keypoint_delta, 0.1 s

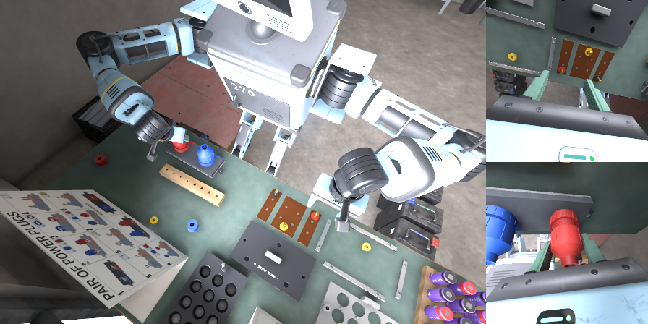R -215 669 525, 11 85 51, -98 0 20, 55. L 236 580 219, -1 100 1, -86 -1 51, 68. Base. Camera 754, 3 85 53, 100 -3 0

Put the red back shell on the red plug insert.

R500501500490501502510501498 L500500500 B500500500
